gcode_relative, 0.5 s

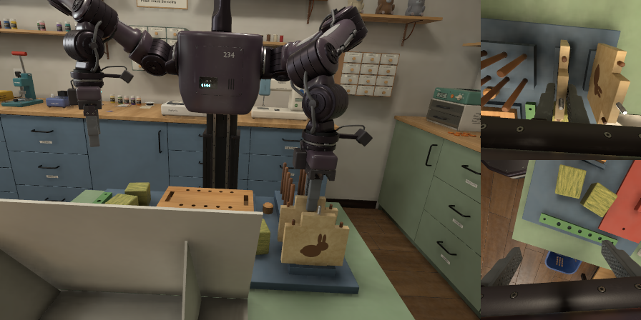R 459 -277 215, 0 0 -100, 91 42 0, 110. L 606 240 134, 0 0 -100, 100 -1 0, 16. Base. Camera 1146 89 409, -94 0 -33, -2 100 5

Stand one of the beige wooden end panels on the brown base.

T2 G91 G1 X0.3 Y-0.4 Z19.3 A0.0 B0.0 C0.0 S0.1
